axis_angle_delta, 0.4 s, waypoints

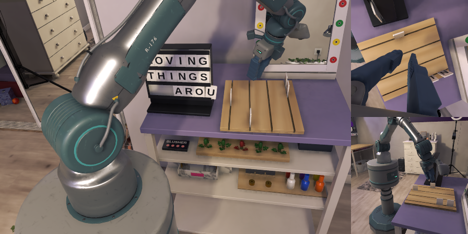R 688 -66 135, 6 35 -93, 99 -17 0, 18. Camera -179 -437 638, 60 54 -58, 61 -79 -11

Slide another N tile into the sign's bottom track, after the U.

position: 7.9 -3.8 0.6; rotation: 0.00 0.00 -1.00 28.7
